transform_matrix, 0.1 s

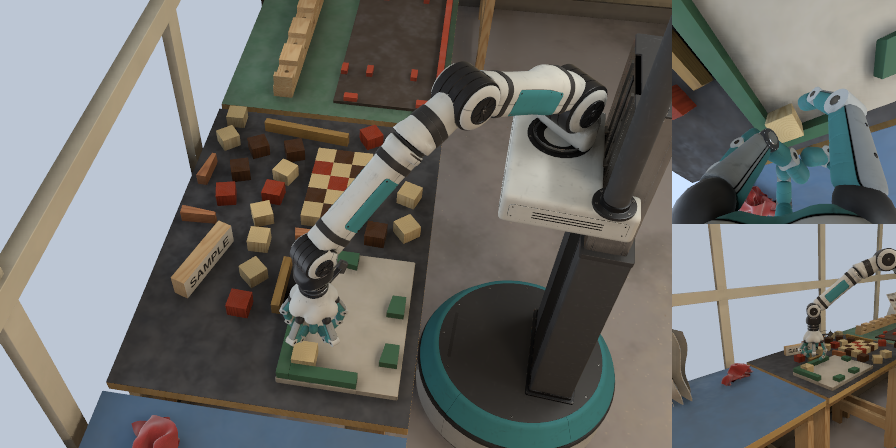R 501 498 98, 3 1 -100, -24 97 0, 39, tips 0 28 100, 38 -13 146, 16 22 109, -16 22 109, -38 -12 147. Base. Camera 220 1347 1467, 17 -63 -76, -97 -25 -1
matrix: -0.969 -0.244 0.025 0.501 -0.244 0.970 0.005 0.498 -0.026 -0.001 -1.000 0.098; gripper: 0.039; thumb: 0.000 0.028 0.100; index: 0.038 -0.013 0.146; middle: 0.016 0.022 0.109; ring: -0.016 0.022 0.109; little: -0.038 -0.012 0.147
base: 0.000 0.000 0.000

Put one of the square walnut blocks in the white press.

matrix: -0.891 -0.454 0.017 0.490 -0.454 0.891 0.003 0.438 -0.016 -0.005 -1.000 0.096; index: 0.039 -0.013 0.146; little: -0.039 -0.013 0.147
